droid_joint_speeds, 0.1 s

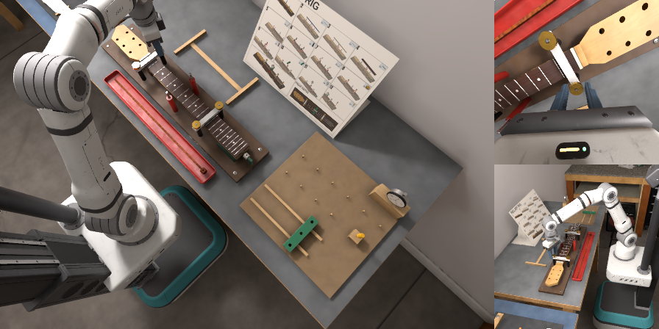R joints -37 22 91 0 67 -121, 494 322 89, 0 0 -100, 38 92 0, 32. Torso joints 355. Camera 251 -362 891, 20 23 -95, 72 -70 -2

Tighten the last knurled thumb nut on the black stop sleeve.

[0.01, 0.01, 0.00, 0.01, 0.00, -2.33, 0.71, 0.000]
